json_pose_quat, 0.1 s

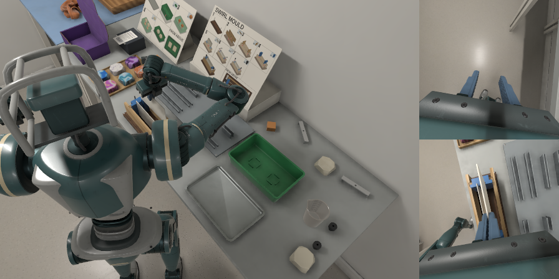R 417 -146 204, 28 18 -95, 52 -85 -1, 2. L 391 364 146, 32 13 -94, 37 -93 0, 45. Base. Camera -482 -266 1087, 60 -8 -80, -12 -99 1
{"right": {"position": [0.417, -0.146, 0.204], "rotation": [0.047, -0.949, -0.268, -0.159], "gripper": 0.002}, "left": {"position": [0.391, 0.364, 0.146], "rotation": [0.035, -0.967, -0.184, -0.171], "gripper": 0.045}, "base": [0.000, 0.000, 0.000]}

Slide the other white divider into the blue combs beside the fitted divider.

{"right": {"position": [0.416, -0.145, 0.196], "gripper": 0.000}}
